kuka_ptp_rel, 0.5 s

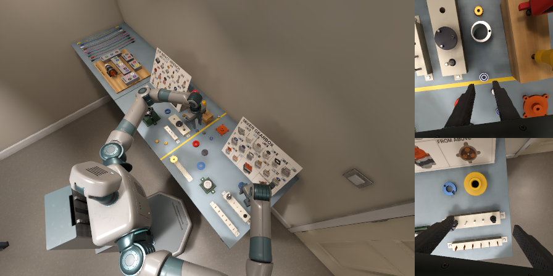R joints 102 43 -90 102 -80 96 -121, 603 -240 152, 0 0 -100, 0 -100 0, 128. L joints 79 57 -68 106 -92 104 -26, 572 366 86, -1 0 -100, 96 28 -1, 38. Torso joints 640. Base. Camera 345 -317 1173, 20 45 -87, 91 -42 -1

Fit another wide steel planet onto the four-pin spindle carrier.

R: PTP_REL {A1 0.03, A2 0.07, A3 0.02, A4 0.14, A5 0.01, A6 -0.01, A7 0.08}
L: PTP_REL {A1 -2.37, A2 -3.31, A3 -1.72, A4 -3.26, A5 -3.24, A6 -3.16, A7 -0.82}
